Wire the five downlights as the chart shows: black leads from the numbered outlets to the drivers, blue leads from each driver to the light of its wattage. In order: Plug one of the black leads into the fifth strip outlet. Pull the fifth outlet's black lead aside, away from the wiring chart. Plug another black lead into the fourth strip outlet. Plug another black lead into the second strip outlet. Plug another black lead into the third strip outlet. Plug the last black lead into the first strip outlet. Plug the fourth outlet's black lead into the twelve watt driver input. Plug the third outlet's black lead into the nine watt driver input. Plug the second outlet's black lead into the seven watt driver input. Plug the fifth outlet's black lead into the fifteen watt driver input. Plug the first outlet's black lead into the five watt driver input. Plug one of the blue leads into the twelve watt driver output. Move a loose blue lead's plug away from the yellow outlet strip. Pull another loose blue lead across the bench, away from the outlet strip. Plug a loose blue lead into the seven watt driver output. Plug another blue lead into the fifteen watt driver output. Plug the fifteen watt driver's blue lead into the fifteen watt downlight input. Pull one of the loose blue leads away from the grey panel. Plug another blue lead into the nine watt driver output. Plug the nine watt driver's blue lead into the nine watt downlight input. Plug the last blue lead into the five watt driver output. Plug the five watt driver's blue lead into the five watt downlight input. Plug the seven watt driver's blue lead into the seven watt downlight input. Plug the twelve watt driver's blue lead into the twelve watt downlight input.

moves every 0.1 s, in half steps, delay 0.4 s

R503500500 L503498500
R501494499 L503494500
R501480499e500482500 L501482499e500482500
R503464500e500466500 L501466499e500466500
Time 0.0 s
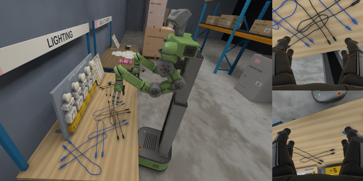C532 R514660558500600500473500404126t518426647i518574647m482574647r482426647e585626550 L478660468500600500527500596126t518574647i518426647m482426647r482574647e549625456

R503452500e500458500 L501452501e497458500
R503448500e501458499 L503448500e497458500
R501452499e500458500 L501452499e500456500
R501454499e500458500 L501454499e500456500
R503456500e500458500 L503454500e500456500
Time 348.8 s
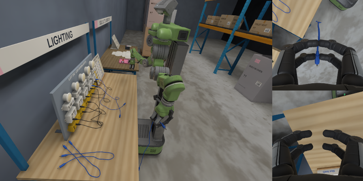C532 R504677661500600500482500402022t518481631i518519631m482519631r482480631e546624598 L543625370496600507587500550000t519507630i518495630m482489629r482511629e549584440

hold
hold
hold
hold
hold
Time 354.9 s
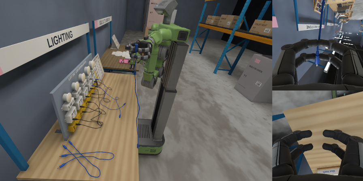C532 R504678662500600500482500402022t518481631i518519631m482519631r482480631e546624598 L502542396455513412589500455000t519508631i518495631m482489629r482511629e535610460

hold
hold
hold
hold
hold
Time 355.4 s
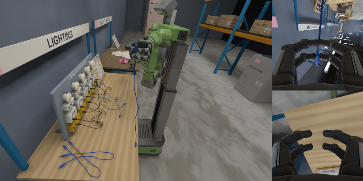C532 R504678662500600500482500402022t518481631i518519631m482519631r482480631e546624598 L502542396455513412589500455000t519507631i518495631m482489629r482511629e535610460

hold
hold
hold
hold
hold
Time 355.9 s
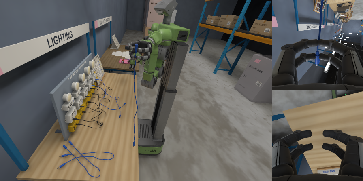C532 R504678662500600500482500402022t518481631i518519631m482519631r482480631e546624598 L502542396455513412589500455000t519507631i518495631m482489629r482511629e535610460

hold
hold
hold
hold
hold
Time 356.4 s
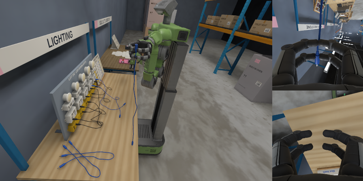C532 R504678662500600500482500402022t518481631i518519631m482519631r482480631e546624598 L502542396455513412589500455000t519507631i518495631m482489629r482511629e535610460

hold
hold
hold
hold
hold
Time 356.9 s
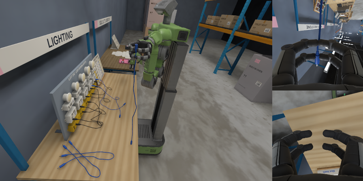C532 R504678662500600500482500402022t518481631i518519631m482519631r482480631e546624598 L502542396455513412589500455000t519507631i518495631m482489629r482511629e535610460

hold
hold
hold
hold
hold
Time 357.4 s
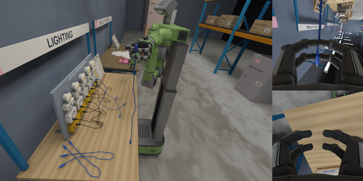C532 R504678662500600500482500402022t518481631i518519631m482519631r482480631e546624598 L502542396455513412589500455000t519507631i518495631m482489629r482511629e535610460

hold
hold
hold
hold
hold
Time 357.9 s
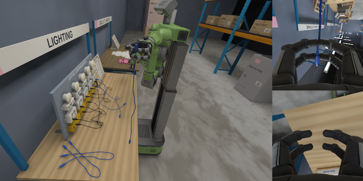C532 R504678662500600500482500402022t518481631i518519631m482519631r482480631e546624598 L502542396455513412589500455000t519507631i518495631m482489629r482511629e535610460

hold
hold
hold
hold
hold
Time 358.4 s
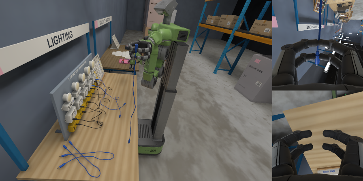C532 R504678662500600500482500402022t518481631i518519631m482519631r482480631e546624598 L502542396455513412589500455000t519507631i518495631m482489629r482511629e535610460

hold
hold
hold
hold
hold
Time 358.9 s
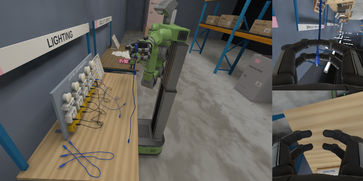C532 R504678662500600500482500402022t518481631i518519631m482519631r482480631e546624598 L502542396455513412589500455000t519507631i518495631m482489629r482511629e535610460

hold
hold
hold
hold
hold
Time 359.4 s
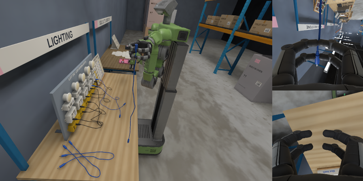C532 R504678662500600500482500402022t518481631i518519631m482519631r482480631e546624598 L502542396455513412589500455000t519507631i518495631m482489629r482511629e535610460

hold
hold
hold
hold
hold
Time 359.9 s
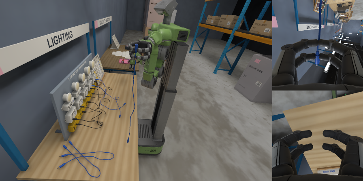C532 R504678662500600500482500402022t518481631i518519631m482519631r482480631e546624598 L502542396455513412589500455000t519507631i518495631m482489629r482511629e535610460

L498508507503502500500
L489520515504504499500
L479532525507506496500
L472544531509508495500
L463556539510512493500
L456566543515514492500
L453572543517516489500
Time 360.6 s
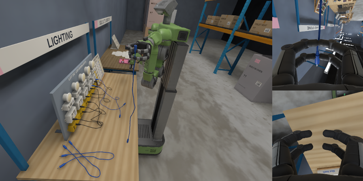C532 R504677661500600500482500402022t518481631i518519631m482519631r482480631e546624598 L500545398453515413588500453000t519507631i518495631m482489629r482511629e535612463

L453574540519518488500
L452574539518518487500
L452576539518518487500
L453576540519518485500
L454576542518518484500
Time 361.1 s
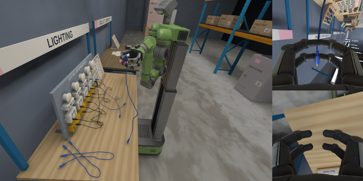C532 R504678662500600500482500402022t518481631i518519631m482519631r482480631e546624598 L490561409446528420583500444000t519507631i518495631m482489629r482511629e535618472

L457576542518520484500
L460576545518520484500
L461574549516520482500
L464574552516522482500
L468574554517522480500
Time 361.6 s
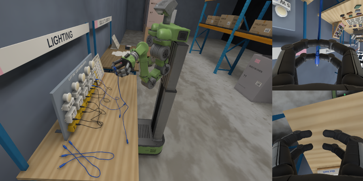C532 R504678662500600500482500402022t518481631i518519631m482519631r482480631e546624598 L476582420440547436573500431000t519507631i518495631m482489629r482511629e539622481

L469572555514522479500
L471572557514522479500
L472574558514522479500
L473574560514522479500
L473572560512522478500
